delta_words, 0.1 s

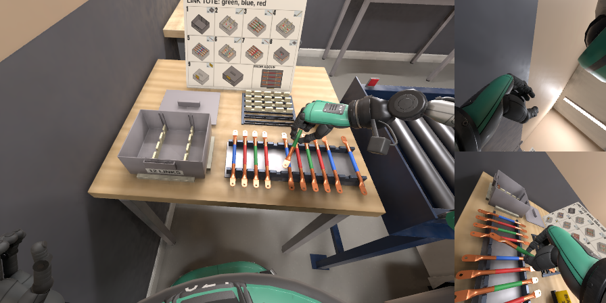R 195 393 336, -19 97 13, -84 -23 50, 0, tips 15 37 124, 16 57 125, 7 44 66, -10 41 58, -21 38 54. L -269 288 47, 33 -61 71, 89 46 -2, 21, tips 15 -29 124, 21 -64 126, 4 -65 125, -12 -65 122, -28 -67 110. Base. Head -10 49. Camera 481, 1 81 59, 100 -1 0

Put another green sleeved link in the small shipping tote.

R left 40 up 7 away 8 cw 8 tipleft 1t501508498i501492498m500500500r500500500l501500500 L right 0t500500500l500500500
